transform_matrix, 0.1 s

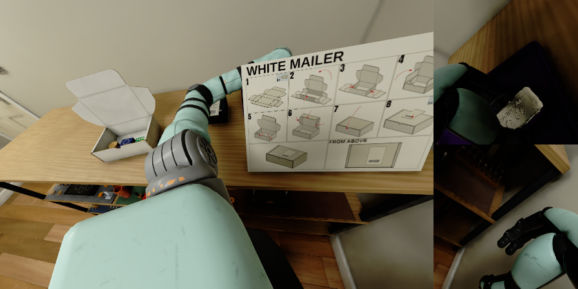R 349 -209 807, -5 0 -100, 71 71 -3, 37, tips 13 14 105, 18 64 106, 4 64 105. L 568 467 866, 0 0 -100, -99 11 0, 29, tips 13 -17 105, 18 -59 105, 3 -59 105. Base. Head 69 46. Camera 138 76 1275, 8 65 -76, 91 -36 -21
right matrix: -0.706 0.706 -0.050 0.349 0.707 0.707 0.002 -0.209 0.037 -0.034 -0.999 0.807; gripper: 0.037; thumb: 0.013 0.014 0.105; index: 0.018 0.064 0.106; middle: 0.004 0.064 0.105
left matrix: -0.107 -0.994 0.003 0.568 -0.994 0.107 0.001 0.467 -0.001 -0.003 -1.000 0.866; gripper: 0.029; thumb: 0.013 -0.017 0.105; index: 0.018 -0.059 0.105; middle: 0.003 -0.059 0.105
base: 0.000 0.000 0.000
head: 1.200 0.801

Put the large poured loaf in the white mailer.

right matrix: -0.706 0.706 -0.050 0.349 0.707 0.707 0.001 -0.209 0.037 -0.034 -0.999 0.807; thumb: 0.013 0.015 0.105; index: 0.018 0.064 0.105
left matrix: -0.107 -0.994 0.004 0.568 -0.994 0.107 0.001 0.467 -0.002 -0.003 -1.000 0.867; gripper: 0.013; thumb: 0.015 -0.044 0.096; index: 0.017 -0.040 0.099; middle: 0.003 -0.051 0.102
